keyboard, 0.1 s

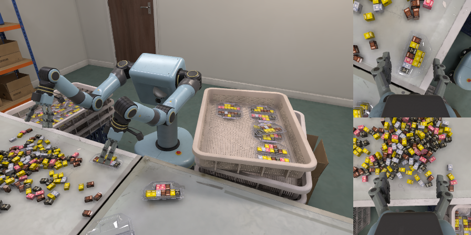R -625 567 863, -24 81 -53, -91 0 41, 104. L -286 626 734, -42 90 -6, 1 7 100, 95. Camera 674, 0 53 85, 100 1 0

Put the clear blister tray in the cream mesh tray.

L> a1 f3 w1 e4 l1
